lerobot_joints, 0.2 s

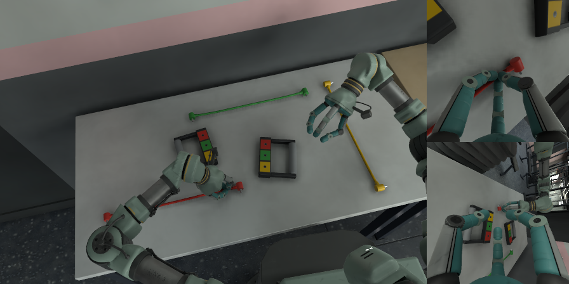R joints 82 28 -64 62 -92 132 106, 502 -92 183, -53 69 -49, 46 72 52, 34, tips 0 -26 146, 22 13 147, -22 13 147. L joints 79 59 -81 115 -105 83 -57, 443 205 17, 2 -43 -90, 7 -90 43, 2, tips 0 8 148, 9 -4 147, -8 -4 147. Torso joints 299. Base. Camera 29 237 1044, 50 -2 -86, -15 -99 -7
{"right_j1.pos": 82.3, "right_j2.pos": 27.9, "right_j3.pos": -63.8, "right_j4.pos": 61.6, "right_j5.pos": -92.5, "right_j6.pos": 132.0, "right_j7.pos": 105.9, "right_grip.pos": 24, "right_thumb_x.pos": 0.0, "right_thumb_y.pos": -25.7, "right_thumb_z.pos": 146.5, "right_index_x.pos": 21.6, "right_index_y.pos": 12.6, "right_index_z.pos": 146.6, "right_middle_x.pos": -21.6, "right_middle_y.pos": 12.6, "right_middle_z.pos": 146.6, "left_j1.pos": 78.9, "left_j2.pos": 59.5, "left_j3.pos": -81.3, "left_j4.pos": 114.8, "left_j5.pos": -105.5, "left_j6.pos": 82.9, "left_j7.pos": -57.2, "left_grip.pos": 2, "left_thumb_x.pos": 0.0, "left_thumb_y.pos": 8.5, "left_thumb_z.pos": 148.0, "left_index_x.pos": 9.2, "left_index_y.pos": -3.6, "left_index_z.pos": 147.2, "left_middle_x.pos": -8.2, "left_middle_y.pos": -3.6, "left_middle_z.pos": 147.2, "t1.pos": 299.3, "forward.pos": 0.0, "left.pos": 0.0, "turn_left.pos": 0.0}

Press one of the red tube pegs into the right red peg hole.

{"right_j1.pos": 82.1, "right_j2.pos": 27.9, "right_j3.pos": -63.6, "right_j4.pos": 61.8, "right_j5.pos": -92.4, "right_j6.pos": 131.7, "right_j7.pos": 106.3, "right_grip.pos": 24, "right_thumb_x.pos": 0.0, "right_thumb_y.pos": -25.7, "right_thumb_z.pos": 147.1, "right_index_x.pos": 21.8, "right_index_y.pos": 12.8, "right_index_z.pos": 146.7, "right_middle_x.pos": -21.8, "right_middle_y.pos": 12.8, "right_middle_z.pos": 146.7, "left_j1.pos": 78.9, "left_j2.pos": 59.4, "left_j3.pos": -81.3, "left_j4.pos": 114.7, "left_j5.pos": -105.5, "left_j6.pos": 83.0, "left_j7.pos": -57.2, "left_grip.pos": 0, "left_thumb_x.pos": 0.0, "left_thumb_y.pos": -4.8, "left_thumb_z.pos": 142.0, "left_index_x.pos": -6.4, "left_index_y.pos": 3.1, "left_index_z.pos": 139.5, "left_middle_x.pos": 6.4, "left_middle_y.pos": 3.2, "left_middle_z.pos": 139.6, "t1.pos": 299.2, "forward.pos": 0.1, "left.pos": 0.0, "turn_left.pos": 0.0}
